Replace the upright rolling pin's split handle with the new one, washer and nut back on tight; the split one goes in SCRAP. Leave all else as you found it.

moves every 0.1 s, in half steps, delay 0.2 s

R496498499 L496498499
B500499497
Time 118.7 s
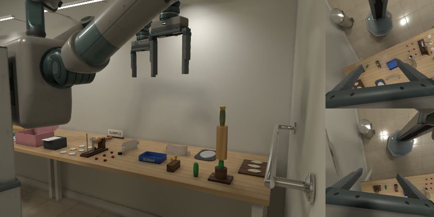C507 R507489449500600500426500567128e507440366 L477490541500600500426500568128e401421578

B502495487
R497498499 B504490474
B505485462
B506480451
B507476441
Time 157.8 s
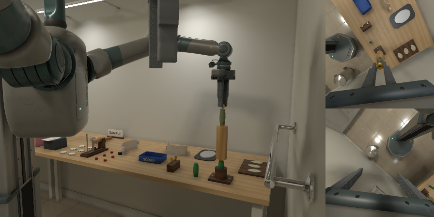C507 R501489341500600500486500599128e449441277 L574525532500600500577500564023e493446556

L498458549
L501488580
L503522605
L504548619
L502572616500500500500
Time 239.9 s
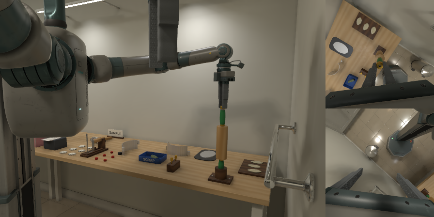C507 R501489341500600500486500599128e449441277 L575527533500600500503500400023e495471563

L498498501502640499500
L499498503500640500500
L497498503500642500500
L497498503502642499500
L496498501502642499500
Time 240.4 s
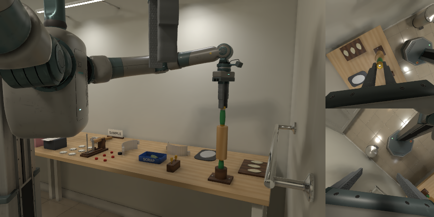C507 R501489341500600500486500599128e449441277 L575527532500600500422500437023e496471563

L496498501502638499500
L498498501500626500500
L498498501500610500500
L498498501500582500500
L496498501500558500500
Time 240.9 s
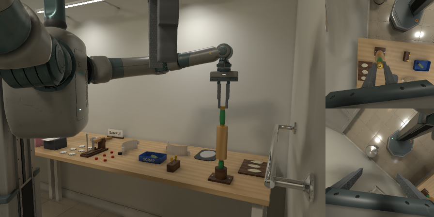C507 R501489341500600500486500599128e449441277 L575527533500600500404500530023e496473563

L496498501500534500500
hold
hold
hold
hold
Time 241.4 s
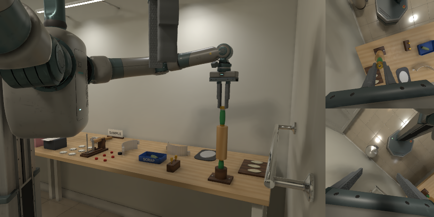C507 R501489341500600500486500599128e449441277 L575527533500600500419500559023e496473563

L498498501500502500519
hold
hold
hold
L496488501500500500507
L496468501
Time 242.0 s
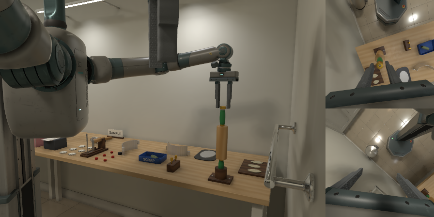C507 R501489341500600500486500599128e449441277 L575527533500600500420500559042e496473563

L489444498500500500515e502466493
L477426489
L452426472500500500512
L423438455
L402454445500500500510
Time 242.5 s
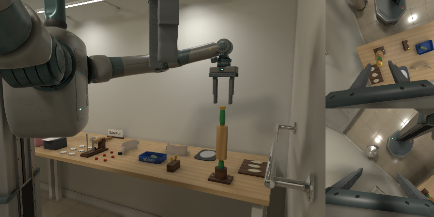C507 R501489341500600500486500599128e449441277 L574520532500600500420500560064e495469562

L397470443e461472533
L411480451500500500504e466468525
L431488461e477472514
L455492473
L476496487
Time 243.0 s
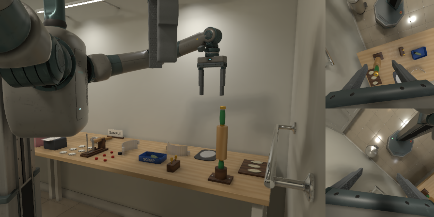C507 R501489341500600500486500599128e449441277 L557511522501600501420500559090e488462569

hold
hold
hold
hold
hold
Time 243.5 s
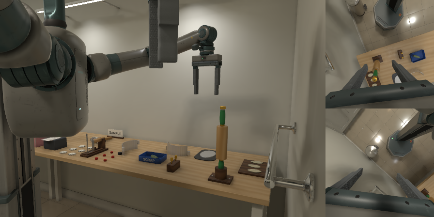C507 R501489341500600500486500599128e449441277 L551510518501600500420500559090e486460570

hold
hold
hold
hold
hold
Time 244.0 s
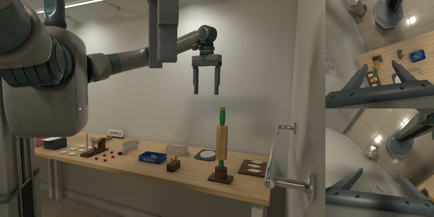C507 R501489341500600500486500599128e449441277 L551510518500600500420500559090e486461570

hold
hold
hold
hold
hold
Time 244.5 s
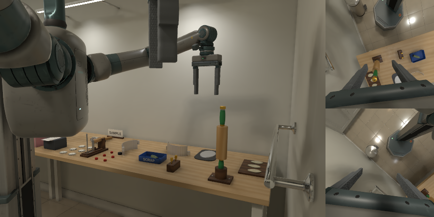C507 R501489341500600500486500599128e449441277 L551510518500600500420500559090e486461570

done
